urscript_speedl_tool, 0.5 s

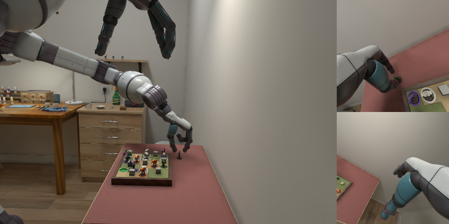R -77 -33 530, 0 100 0, 100 0 1, 119, tips 21 -14 152, 30 130 154, 6 130 155. L 63 354 984, -1 100 0, -99 0 -16, 11, tips 21 -36 153, 23 -80 155, 9 -54 93. Base. Camera 1181, 1 19 98, 100 -3 0

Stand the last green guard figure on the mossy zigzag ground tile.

speedl(in_tool([0.000, 0.000, 0.000, 0.00, 0.00, 0.00]), a=5) # right
rq_move(0) # right
set_thumb([0.000, 0.000, 0.000]) # right
set_index([0.000, 0.000, 0.000]) # right
set_middle([0.000, 0.000, 0.000]) # right
speedl(in_tool([0.000, 0.001, 0.019, 0.00, 0.00, 0.00]), a=5) # left
rq_move(234) # left
set_thumb([0.000, -0.002, 0.000]) # left
set_index([0.000, 0.003, 0.000]) # left
set_middle([0.000, 0.000, 0.000]) # left
set_base([0.000, 0.000, 0.000])
